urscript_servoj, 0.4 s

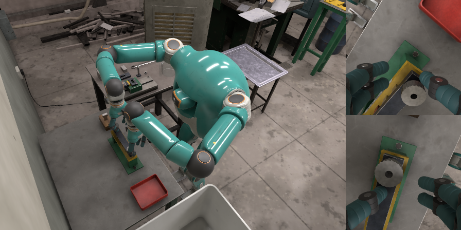R joints 99 47 -62 104 94 -99 -120, 447 -67 135, -1 0 -100, -95 -32 1, 38, tips 0 -29 146, 12 26 146, -12 26 147. L joints 99 50 -63 106 -86 98 112, 445 82 135, 1 0 -100, 84 55 0, 38, tips 0 29 146, 12 -26 147, -12 -26 147. Torso joints 449. Base. Camera 699 645 1033, -41 -53 -74, -83 56 5
servoj([1.7275, 0.8218, -1.0822, 1.8119, 1.6420, -1.7319, -2.1025]) # right
rq_move(179) # right
set_thumb([0.000, -0.029, 0.146]) # right
set_index([0.012, 0.026, 0.146]) # right
set_middle([-0.012, 0.026, 0.147]) # right
servoj([1.7289, 0.8667, -1.0967, 1.8525, -1.4980, 1.7075, 1.9473]) # left
rq_move(179) # left
set_thumb([0.000, 0.029, 0.146]) # left
set_index([0.012, -0.026, 0.147]) # left
set_middle([-0.012, -0.026, 0.147]) # left
set_torso([0.449])
set_base([0.000, 0.000, 0.0000])

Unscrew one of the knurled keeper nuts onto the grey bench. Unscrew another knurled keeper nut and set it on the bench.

servoj([1.7186, 0.8301, -1.0778, 1.7140, 1.6241, -1.7385, -2.2124]) # right
rq_move(198) # right
set_thumb([0.000, -0.021, 0.145]) # right
set_index([0.012, 0.024, 0.146]) # right
set_middle([-0.012, 0.021, 0.147]) # right
servoj([1.7454, 0.8160, -1.1085, 1.7070, -1.5165, 1.7145, 1.8560]) # left
rq_move(199) # left
set_thumb([0.000, 0.022, 0.146]) # left
set_index([0.012, -0.021, 0.147]) # left
set_middle([-0.012, -0.023, 0.147]) # left
set_base([-0.001, 0.000, 0.0000])
